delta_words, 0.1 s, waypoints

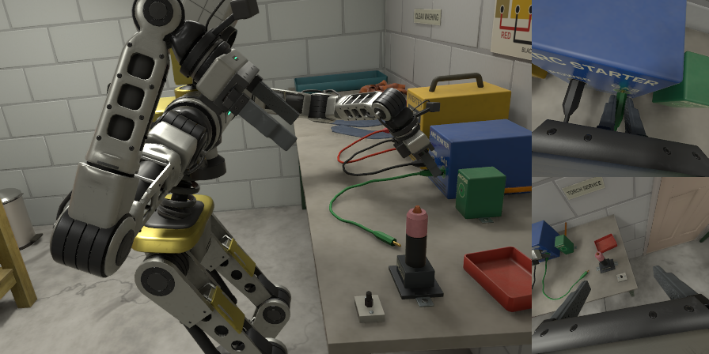R 14 147 545, 71 70 -7, -10 0 -100, 110. L 380 412 977, 54 84 -1, -2 0 -100, 15. Base. Camera 480, -4 37 93, 100 10 0

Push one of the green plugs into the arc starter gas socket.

R right 4 down 2 near 1 tipaway 1 L right 20 tipright 1 close 15 B501500500
